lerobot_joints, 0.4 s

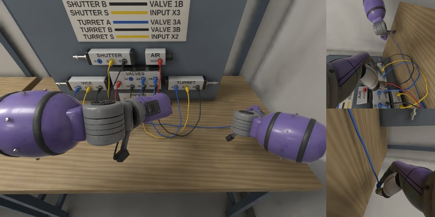R joints 81 51 -85 91 4 -86 44, 551 -412 53, -6 -83 -56, 100 -8 1, 2, tips 15 35 124, 16 58 126, 6 45 63, -10 43 56. L joints 99 45 -91 131 16 -57 16, 497 22 194, 74 11 -67, -24 96 -12, 9, tips 15 -30 125, 15 -64 125, 6 -44 74, -10 -40 67. Torso joints 441. Base. Head 0 45. Camera 164 0 528, 71 0 -70, 0 -100 0
{"right_j1.pos": 80.9, "right_j2.pos": 50.6, "right_j3.pos": -84.9, "right_j4.pos": 91.1, "right_j5.pos": 3.7, "right_j6.pos": -85.8, "right_j7.pos": 43.5, "right_grip.pos": 2, "right_thumb_x.pos": 14.7, "right_thumb_y.pos": 34.5, "right_thumb_z.pos": 124.5, "right_index_x.pos": 15.7, "right_index_y.pos": 58.1, "right_index_z.pos": 126.1, "right_middle_x.pos": 6.0, "right_middle_y.pos": 44.5, "right_middle_z.pos": 63.3, "right_ring_x.pos": -10.1, "right_ring_y.pos": 42.5, "right_ring_z.pos": 56.1, "left_j1.pos": 98.7, "left_j2.pos": 44.7, "left_j3.pos": -90.5, "left_j4.pos": 131.4, "left_j5.pos": 15.8, "left_j6.pos": -57.1, "left_j7.pos": 16.1, "left_grip.pos": 10, "left_thumb_x.pos": 15.0, "left_thumb_y.pos": -29.7, "left_thumb_z.pos": 124.6, "left_index_x.pos": 15.2, "left_index_y.pos": -64.0, "left_index_z.pos": 125.4, "left_middle_x.pos": 6.1, "left_middle_y.pos": -43.8, "left_middle_z.pos": 74.3, "left_ring_x.pos": -10.3, "left_ring_y.pos": -40.2, "left_ring_z.pos": 66.5, "t1.pos": 441.0, "forward.pos": 0.0, "left.pos": 0.0, "turn_left.pos": 0.0, "pan.pos": 0.0, "tilt.pos": 44.7}

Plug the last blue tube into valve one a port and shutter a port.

{"right_j1.pos": 80.7, "right_j2.pos": 63.2, "right_j3.pos": -85.5, "right_j4.pos": 107.3, "right_j5.pos": 4.4, "right_j6.pos": -88.7, "right_j7.pos": 44.2, "right_grip.pos": 1, "right_thumb_x.pos": 16.9, "right_thumb_y.pos": 44.7, "right_thumb_z.pos": 121.5, "right_index_x.pos": 17.7, "right_index_y.pos": 48.2, "right_index_z.pos": 123.2, "right_middle_x.pos": 6.0, "right_middle_y.pos": 44.6, "right_middle_z.pos": 64.5, "right_ring_x.pos": -10.1, "right_ring_y.pos": 42.4, "right_ring_z.pos": 57.0, "left_j1.pos": 98.3, "left_j2.pos": 44.6, "left_j3.pos": -90.7, "left_j4.pos": 131.2, "left_j5.pos": 15.5, "left_j6.pos": -57.0, "left_j7.pos": 16.1, "left_grip.pos": 9, "left_thumb_x.pos": 14.7, "left_thumb_y.pos": -29.0, "left_thumb_z.pos": 124.6, "left_index_x.pos": 15.1, "left_index_y.pos": -64.5, "left_index_z.pos": 125.4, "left_middle_x.pos": 6.0, "left_middle_y.pos": -43.9, "left_middle_z.pos": 74.5, "left_ring_x.pos": -10.5, "left_ring_y.pos": -40.2, "left_ring_z.pos": 66.6, "t1.pos": 442.7, "forward.pos": 0.0, "left.pos": 0.2, "turn_left.pos": 0.0, "pan.pos": 0.0, "tilt.pos": 44.7}
